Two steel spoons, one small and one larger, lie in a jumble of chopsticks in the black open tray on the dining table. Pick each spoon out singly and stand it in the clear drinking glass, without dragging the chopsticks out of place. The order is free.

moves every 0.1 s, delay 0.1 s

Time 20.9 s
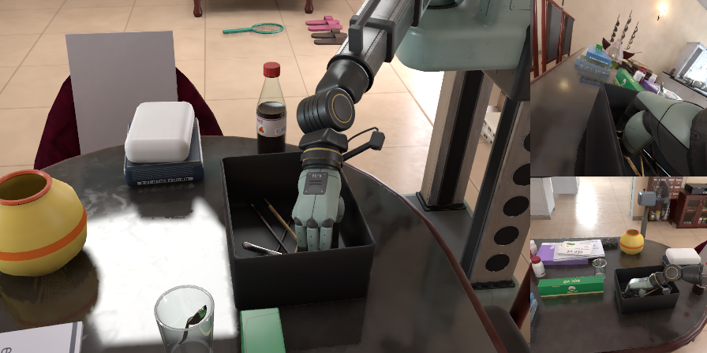C534 R526645405512595473466478408008t515531624i515564626m507544574r490540566e537596466

hold
hold
hold
Rt500504500i500496500
Rt500506500i501495500
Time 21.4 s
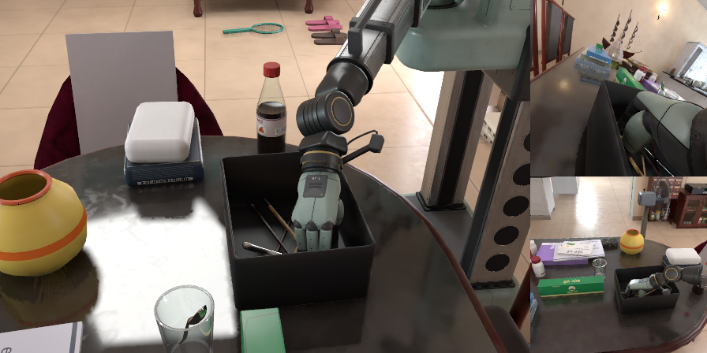C534 R526646405512595473466479408007t515531624i515563626m507544574r490540566e537597466

Ri501494500
Rt500505500i501494500
Rt500504500i500499500
Rt500505500
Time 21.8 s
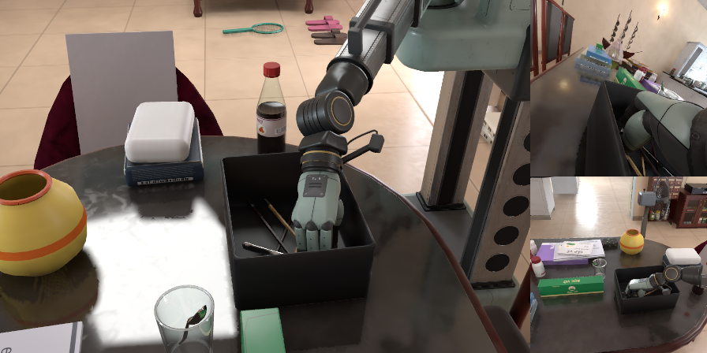C534 R526646405512595473466478408000t515537625i516558626m507544574r490540566e537597466

Rt500503499i501494498m500500499
Rt500505498i501489497m500500497r500500497
R499498500
R499497500t500506498m500500497r500500497
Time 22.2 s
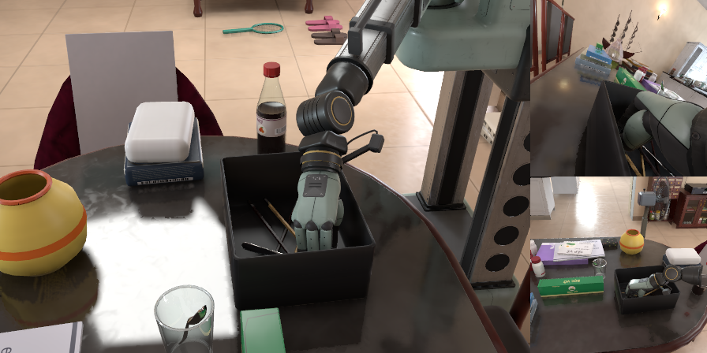C534 R526645405512595473466478408000t515538624i516555625m507544572r490540564e537596466

R499496500t500507498m500500497r500500497
R499495500i501494498m500500497
R499494500m500500497r500500497
R499493499
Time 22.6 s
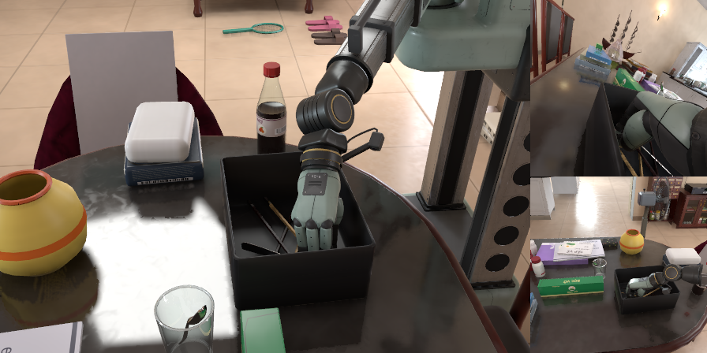C534 R526644404512595473466478408000t515539624i516554625m507544568r490540560e537595466

R499491499t501506498m500500497r500501498
R499489498
R499490499
R499493500i501494498m500501498r500501499
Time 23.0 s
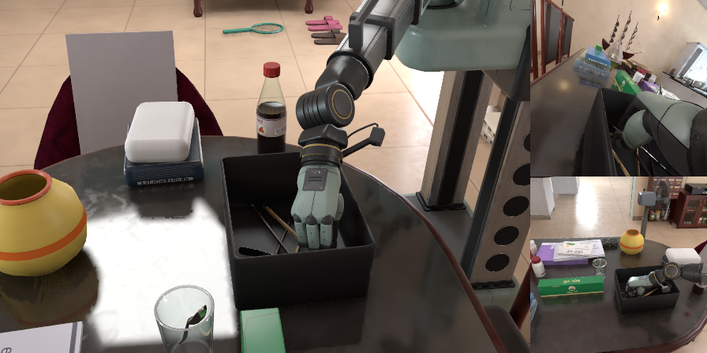C534 R526641404512596473466479408000t515540624i516554625m507544566r490541559e537593465

hold
Rt501503499i501496499m499500500
Rt501502499i501497499m500499502r500500501
Ri500497499
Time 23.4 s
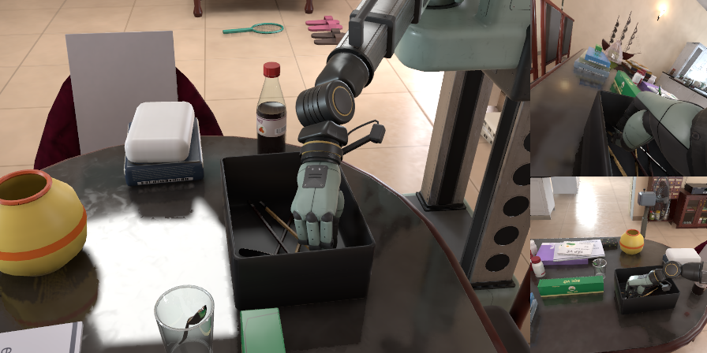C534 R526641404512595473466479408000t515539624i517554625m506544566r490542558e537592465

Rt501507498i501494498m500500502r500500502
R500497501t501512496i501489496m500500499r499500500
R501495501t501513496i502489496r500501498
R502491501i502488496m500500497
R503482502499500501500m500501498r500501498
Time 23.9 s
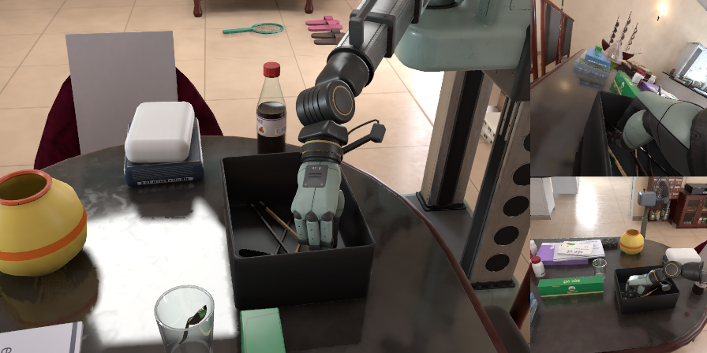C534 R526640404512595473466479408000t515541624i516553625m506544565r490542558e537591465

R504470504497500501500i502488495m500501498
R505455506495500503500r500500499
R506444506492499503500
R505437503491500503500
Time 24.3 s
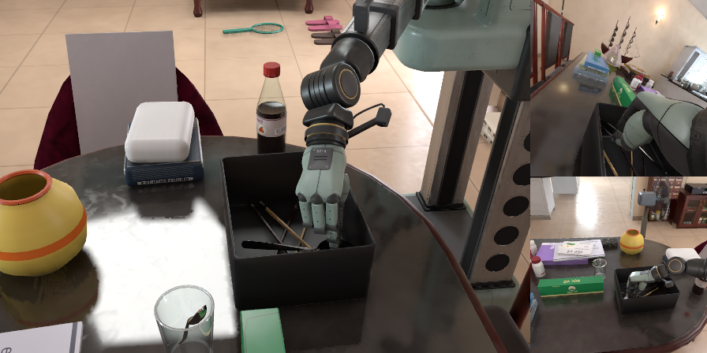C534 R528629405510595470467474409000t515541624i516553625m507545563r490543556e540582469

R502435498489501502500t502515494i502486494
R498436491488503499500t503518493i503483493
R493438485486504496500t503520491i504481491
R487443477485506492500t503523489i504478489
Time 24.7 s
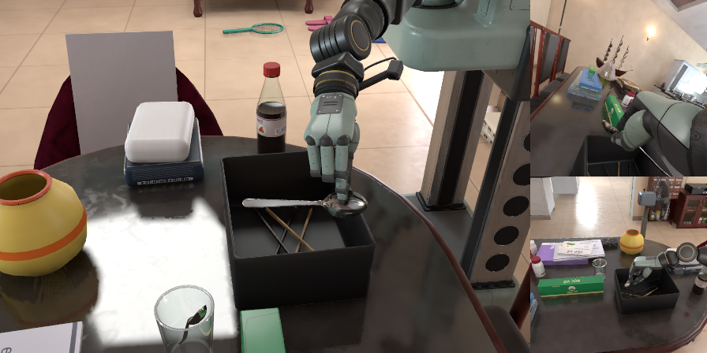C534 R528603402509589456465461415000t516541624i518553625m507545563r490543556e541568471

R481448470485507490500t504525488i504475487
R475457463485507487500t504526487i505474486
R470466457486507486500
R465478453487508484500
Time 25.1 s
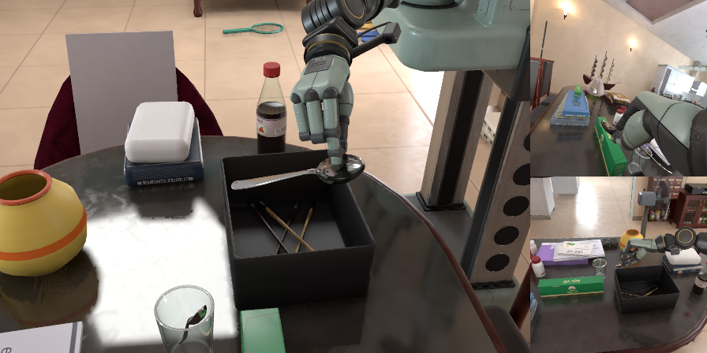C534 R522588391515580442454453425000t515542623i517552625m507545563r490543556e534562463

R463488450489508483500
R460497450490508482500
R458504451491508482500
R457509455491509481500t503518492i503481491m500500499r500501499
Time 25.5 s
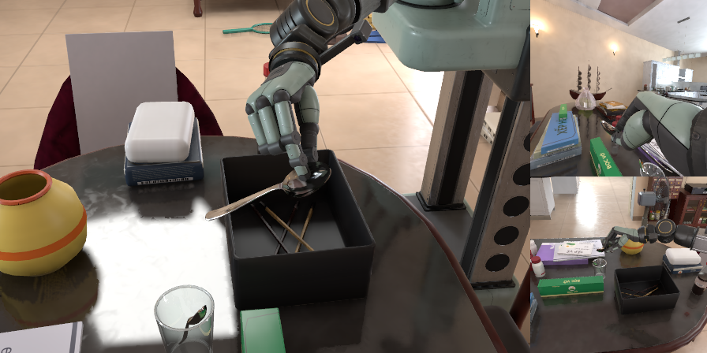C534 R509584373525567430438456436000t515542623i517553625m507545563r490543556e522565447

R457512460491509481500t503510496i502489495
R460513467492509481500t503512496i502487495
R463511476492509482500t502511496i501489496
R471509485493508485500
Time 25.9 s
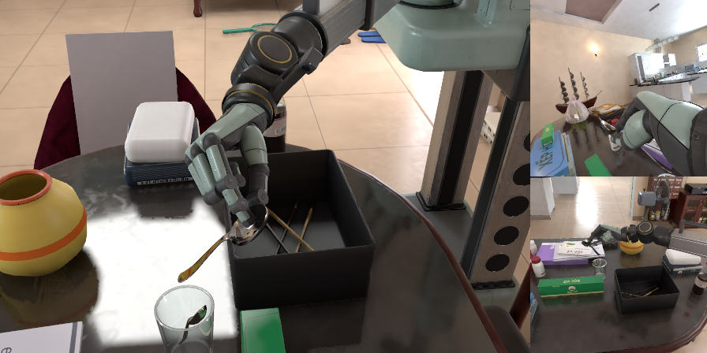C534 R495588358531553421422466447000t516541624i518553625m507545562r490544555e510572435

R479505493494507488500
R487502498496505493500
hold
hold
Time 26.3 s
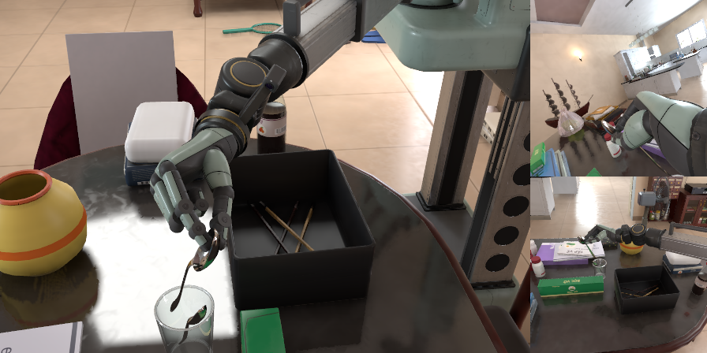C534 R488590355531543415414474455000t515541624i517553625m507545562r490544555e507576432

hold
hold
R501504503
R502511506499500501500
R501522510498500501500
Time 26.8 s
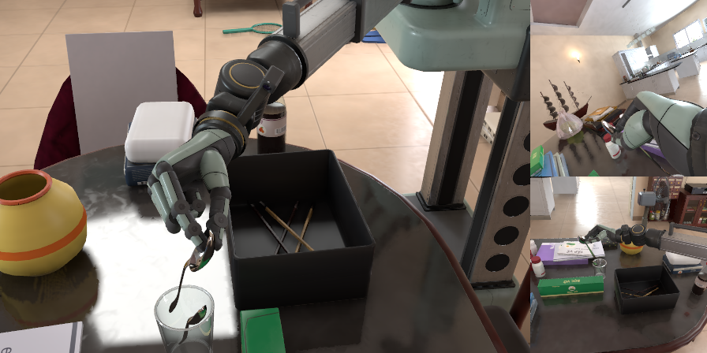C534 R488591355531543415414474456000t515541624i517553625m507545562r490544555e508577433

R498531512497500500500
R494536512496501498500
R492538511495501496500
R492535510495501496500
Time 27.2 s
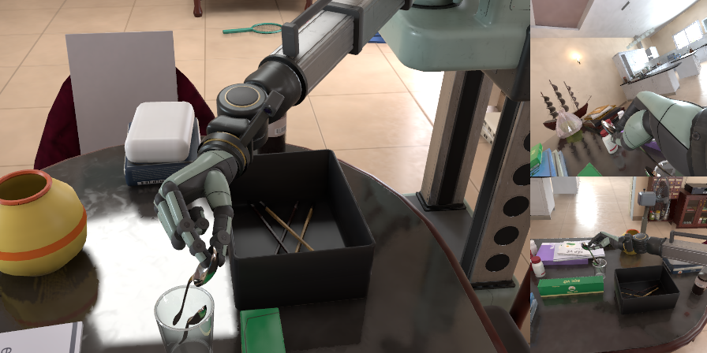C534 R487601359530539413414473457000t515541624i517553625m507545562r490544555e507590437

R492531509496501496500
R494524507497500497500
R495517505498500497500
R497511504498500498500
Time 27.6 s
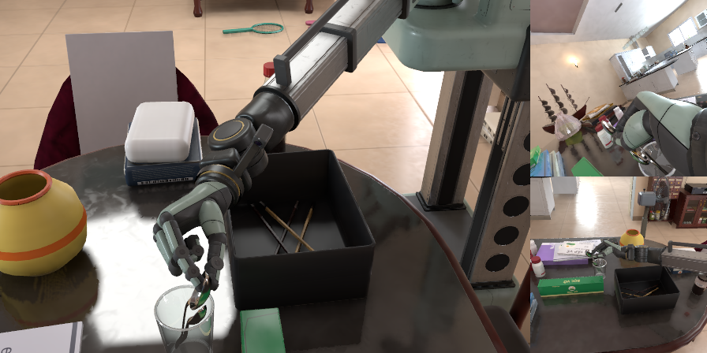C534 R485612361532534411412475459000t515541624i517553625m507545562r490544555e505600439

R498506503
R499503502
hold
hold
